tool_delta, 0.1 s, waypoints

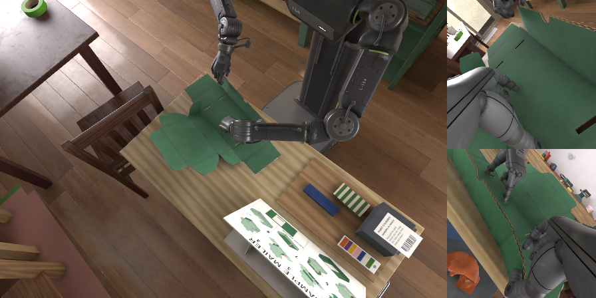R -109 1029 731, -6 99 -13, -41 -15 -90, 18, tips 13 18 91, 14 61 91, 5 36 62, -8 34 56, -18 33 50. L -77 1061 516, -1 100 0, 58 0 -81, 62, tips 12 12 103, 12 -90 103, 5 -37 62, -8 -33 56, -18 -33 50. Base. Camera 1071, -10 92 38, 99 11 0

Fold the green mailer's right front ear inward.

R499501501500500498501t500500500i499500501m500500499r500500500l500500500 L500501509499501500499t501499500i501500500m500500500r500500500l500500501 B500500500
